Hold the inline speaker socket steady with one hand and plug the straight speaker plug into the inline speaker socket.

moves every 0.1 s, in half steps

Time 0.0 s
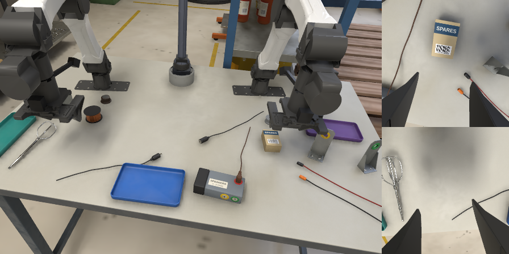C541 R419619393502600500600498498075 L565621391498600500600502499075

R500500500500500500471 L500500500500500500483
R512504490497490496500 L487498498494504503500
R533510471492474491500 L468496492485508505500
R559514456488456488500 L444494494479514508500
R586516447483436483500 L417492501474520511500
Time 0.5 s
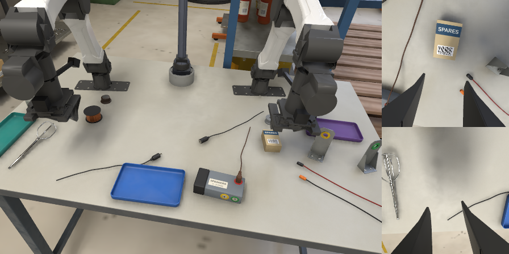C541 R422619392503600500600497507046 L562622391497600498600503496058

R613518438478418480500 L394486508470528514500
R630520435475404476500 L376486513466534516500
R637520438473398475500 L371492516466540516500
R639520440473394473500 L371498518468546516500
R635522447473394473500 L377500517468548516500
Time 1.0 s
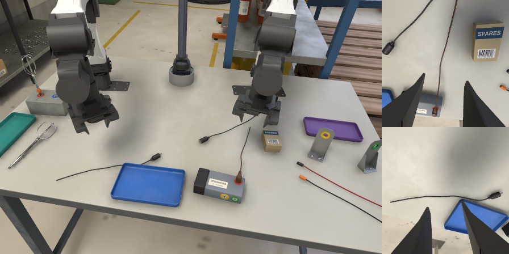C541 R444622385517598494581490558046 L541622397490599487596506471058

R625522452475394474500 L386502513468550516500
R619524460475394474500 L394502510468550516500
R611526465475394474500 L399502506468550516500
R601534475477394474500 L403504502468550516500
R591544487481394475500 L408506499468550516500
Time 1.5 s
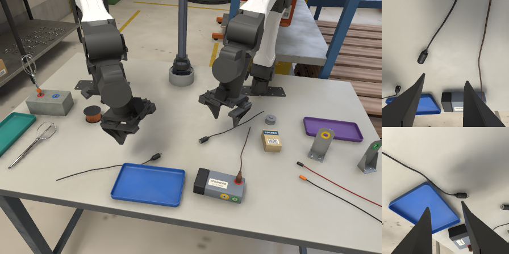C541 R462625382531595498534491594046 L524625401479595479583506445058

R582550495481394475500 L416508497468552516500
R575554500481394477500 L424508494468552516500
R566556504481396477500 L432508494470550516500
R556558508484398479500 L440508493472548515500
R546556508484408481500 L450508495476542515500
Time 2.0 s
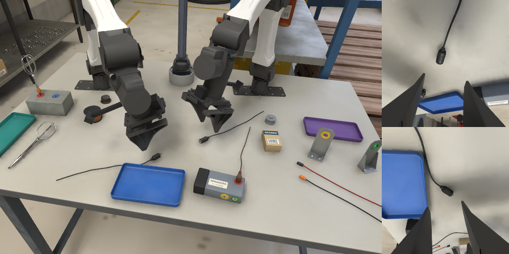C541 R472630382539592508478501597046 L513630402469591474566501425058

R536552508489420484500 L461508497480536512500
R530548509492442487500 L472516503487526508500
R525544505496464491500 L479532508496518503500
R518540509501484496500 L486534511504510501500
R514536510506496499500 L488532512506508499500
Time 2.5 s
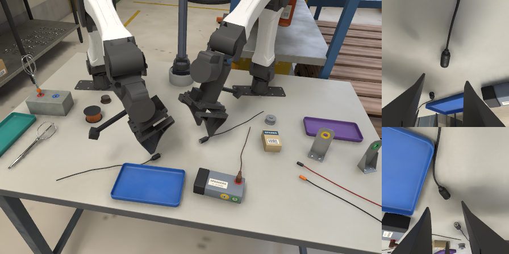C541 R475634383541590514454507588046 L511633402465590474558499418058

R510532510506502499500 L492530512508506499500
hold
hold
hold
R512518500501500496490 L490518510505504503473
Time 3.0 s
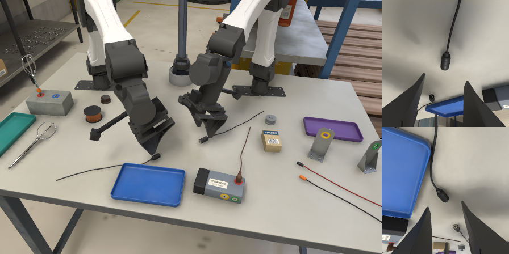C541 R475636384540590515454506589041 L511635403466591475558500418058

R520504488493496485500 L482518503507500517500
R530492474483492473500 L473518497512494532500
R534496473481488465500 L475526495516490542500
R534498477481486463500 L479532496521486545500
R529496480481488465500 L489538496522484541500
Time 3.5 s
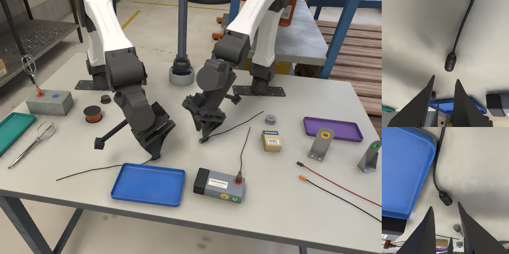C541 R478640383548586515452512587036 L509637402454586478560513421031

R521498484484490468500 L492540501521486535500
R513520492492494479500 L497544505517490523500
R506540501500496490495 L501544508512494512495
R510540508501496496500 L503540508
R515536514504494499500 L503534508509498502500
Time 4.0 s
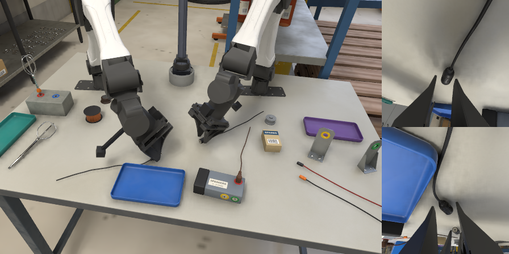C541 R479644384554583515451516586031 L510642402447583481562523425026

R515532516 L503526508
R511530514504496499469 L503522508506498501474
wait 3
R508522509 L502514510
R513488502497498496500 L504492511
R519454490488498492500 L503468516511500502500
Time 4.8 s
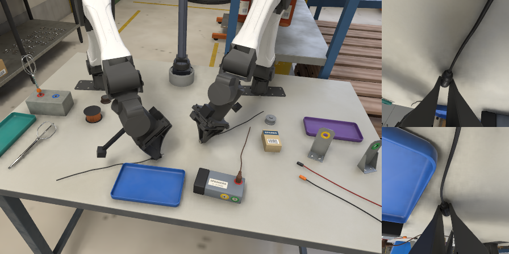C541 R479644384554583515450517585012 L510643402447583481563523426014

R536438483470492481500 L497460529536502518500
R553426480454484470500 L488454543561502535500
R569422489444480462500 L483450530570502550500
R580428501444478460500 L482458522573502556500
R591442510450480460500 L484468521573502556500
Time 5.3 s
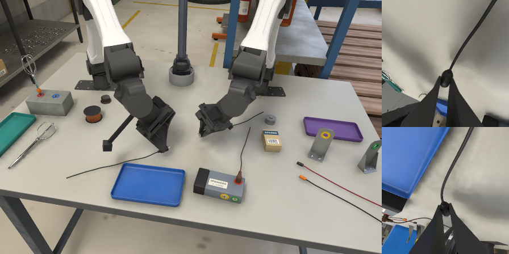C541 R484638385561579505448534578012 L510637403435576499557548434014

R598454512455484464500 L483466515569502556500
R599460508455488468500 L482466503559500552500
R593462505456492472500 L485470495547498544500
R569470508468496480500 L492486487
R540478509480498490500 L495498485515498517500
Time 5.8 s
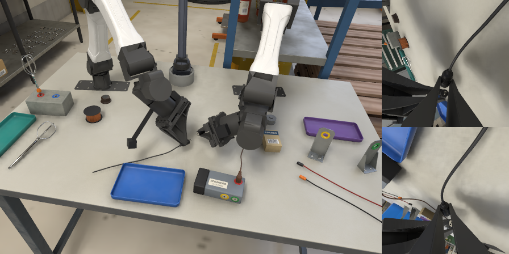C541 R499637391571571498447555564012 L508635402419555519543578455014

R519480503 L497504484
R506480497491502498500
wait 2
R508480501489496498500 L504504489504496499500
R513482504486490499500 L508508490505494493500
R518482509486488499500 L510508490
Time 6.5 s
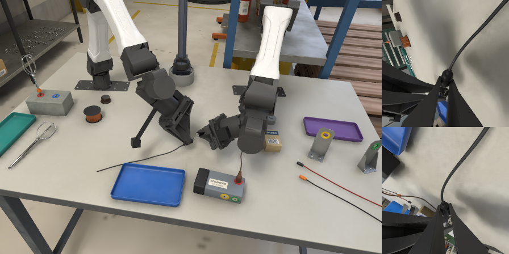C541 R502637392571570498446557562012 L508635401418553520542580457014

R520482510486486499500 L512510490504492491500
R520482510486488499500
R516482507487490498500 L512510490
R513482504
R509482502 L510508490
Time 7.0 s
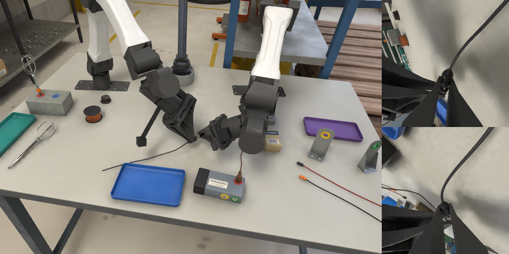C541 R504637395571570500442559557012 L509636401418554519544580459014

hold
L508508490503496495500
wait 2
R508480501493494495500 L508506490
R511478504493492493500
R511478506
hold
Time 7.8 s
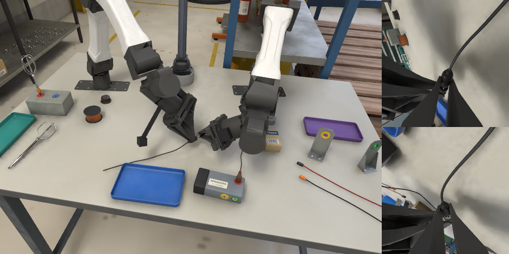C541 R504637395571570500442559556012 L509636401418555519544580459014

L508506490
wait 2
R512480508501496492500 L508504490506494497500
R512480512502498491500 L506504491507492495500
R512480512504498491500
R512480512504498491500
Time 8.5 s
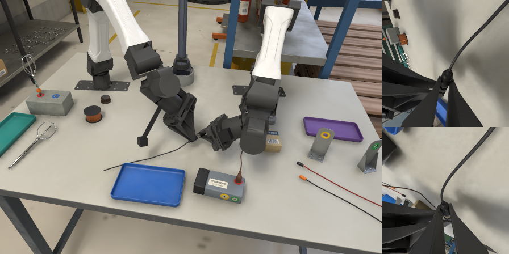C541 R505636395572569501442559556012 L509635401418555519545580461014

R515480517504496489500 L504502487504494497500
R520478523506494489500 L501500482500496500500
R525478526504492489500 L500500478496496501500
R527478527502492489500 L497498474492496503500
R528480531502490489500 L496496470491498504500
R529482535504490489500 L494496469489498506500
R529482535
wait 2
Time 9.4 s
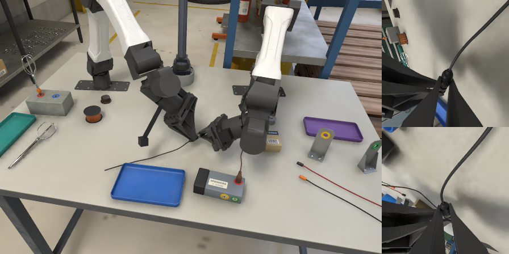C541 R505636396573569502443559557012 L509635401418555519545581462014

R545472559509480482500 L484486458477500510500
R564460580513472473500 L476476447468502516500
R576454604518464468500 L468470435459504522500
R586450622524458465500 L463464421452504525500
R593446639528452462500 L457456410443504531500
R600444656531446460500 L452448397435506534500
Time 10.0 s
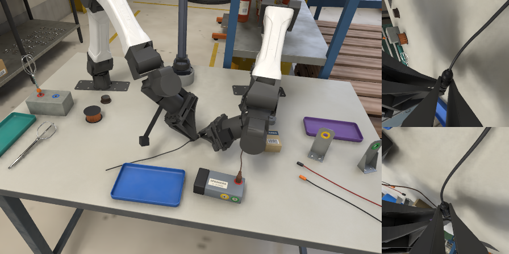C541 R507636397573568503443559557012 L509635401418554519545581461014

R608438675534440455500 L447440388428506540500
R611434693540434452500 L441432379421508543500
R609434693 L441432379
R609434693542434454500
hold
hold
R591452648532448464500 L453448403437506534500
R573468607524462473500 L464462427454504525500
R547480567515476483500 L477476453470502516500
R524492528506490491500 L492488477487500508500
R500498498498500500500 L502496498500500500500
R481502475493510505500 L511502514509498494500
R478504471491512508500 L512502518511498494500
hold
R481502475 L510502519511500494500
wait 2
R494500489496504503500 L505498507504500497500
R499498496498502500521 L502496498500500500500
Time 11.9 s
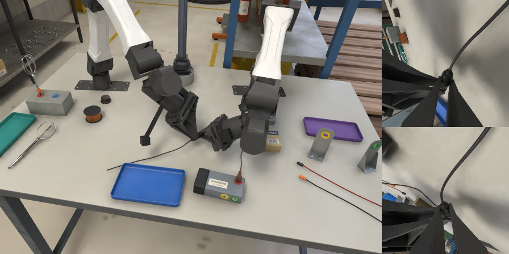C541 R506636396573568500444560557012 L509635401418554519545581462014

R500498498498500498500 L501496496498500500500
hold
R500498498
R496494499500500500500
R475480507502498502500
R452460515507496503500 L501496496496500499500
R435430514 L499502492486498490500
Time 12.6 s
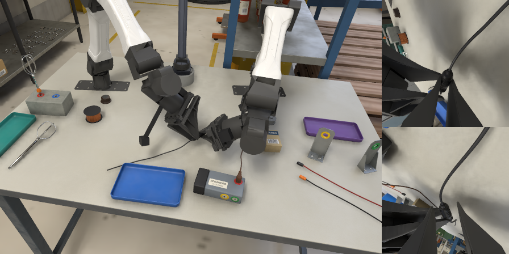C541 R504637396573569501443559558033 L509635401418554519545581462014

R430400509504494499500 L497510486472496479500
R439382499501494496500 L500516480457494465500
R453380488497494492500 L500514476445492455500
R468394482495496493500 L497506472438492452500
R480416481493498493500 L498502470434490451500
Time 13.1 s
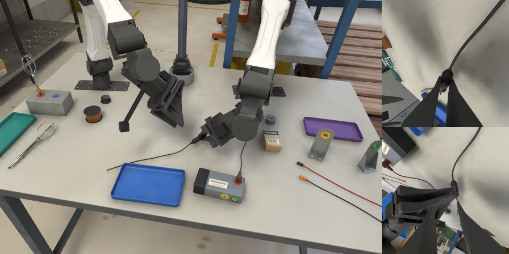C541 R494623393573569501444559558033 L509638401426566510554568451014

R492442487495498493500 L503502473436490451500
R499458494495498493500 L506504477438490450500
R502466498 L508504476438488452500
L510502476438488452500
L512500479441488454500
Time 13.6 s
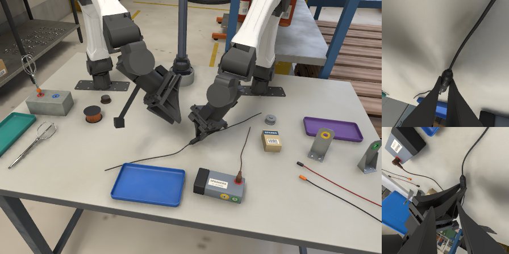C541 R493617391574568499445561557033 L507639401445583486567533434014

L511498482443490458500
L506498489458492469500
L504502497474496482500
L506516501490498490500
L507528505501498494500
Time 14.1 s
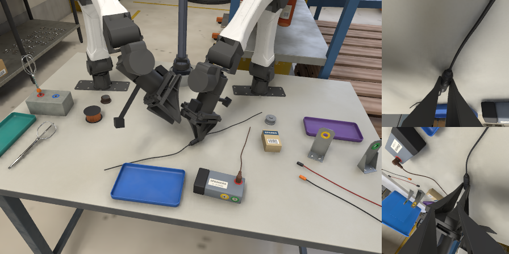C541 R493617391574568499445561557033 L507642402463587467571504430014

L507528507503498495500
hold
hold
L505524505503498495520
hold
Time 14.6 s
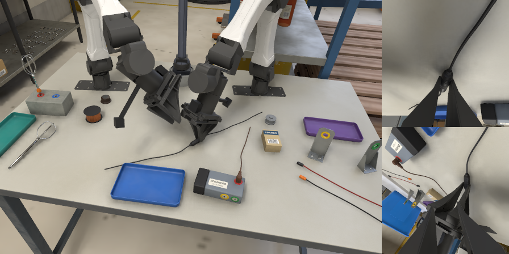C541 R493617391574567499445561557033 L507643403463587468571504430014

L507510505
L520468510505496495500
L537422522507494495500
L548388538509498494500
L542362541504502501500
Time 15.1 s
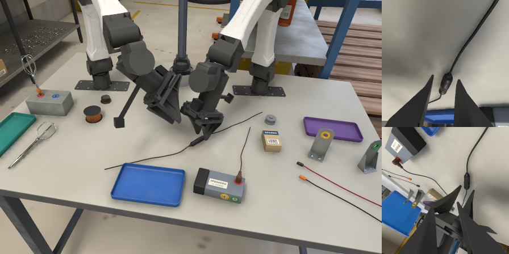C541 R493617391574567499445561557033 L511640405466590471572505431034

L526368522494502509500
L513404506490504510500
L507448503493504507500
L502474500
hold
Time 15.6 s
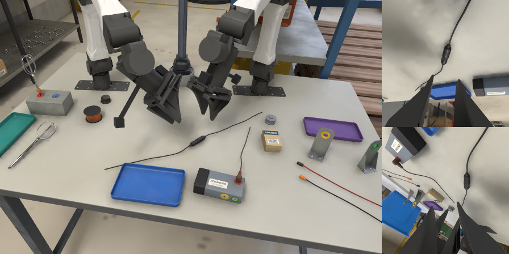C541 R493617391574567499445561557033 L513624406463586466572504430034

hold
hold
hold
hold
hold
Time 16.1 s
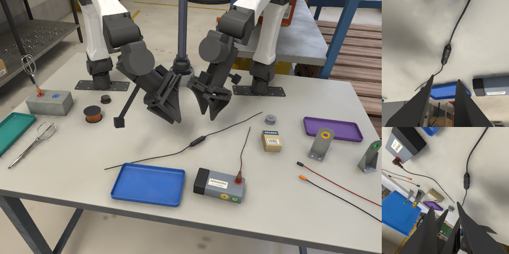C541 R493617391574567499445561557033 L513624406463586466572504430034

hold
hold
hold
hold
hold
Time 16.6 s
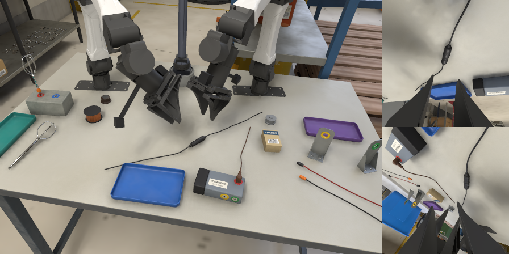C541 R493617391574567499445561557033 L513624406463586466572504430034

L500480500
hold
hold
hold
hold
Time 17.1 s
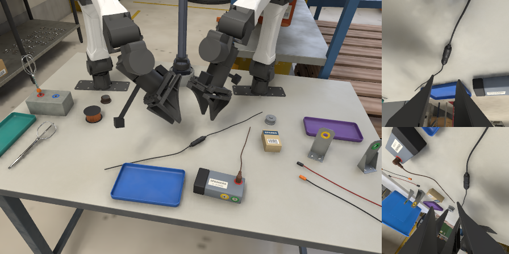C541 R493617391574567499445561557033 L513624406463586466572504430034

done
